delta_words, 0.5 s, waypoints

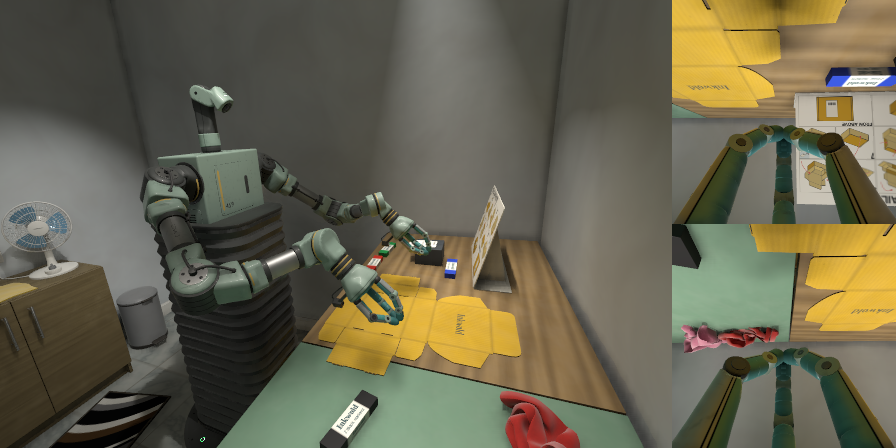R 107 415 630, 68 67 -30, 66 -38 65, 0, tips 0 -8 147, 7 3 147, -6 3 147. L 284 415 1022, 67 67 -31, 5 37 93, 0, tips 0 7 146, 6 -5 147, -7 -4 147. Base. Camera 561, -2 28 96, 100 7 0

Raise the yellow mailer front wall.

R right 8 down 75 away 9 tipleft 1t500503498i496497497m504497497 L right 8 down 75 away 10 tipaway 0 open 1t500497498i494503498m505503498
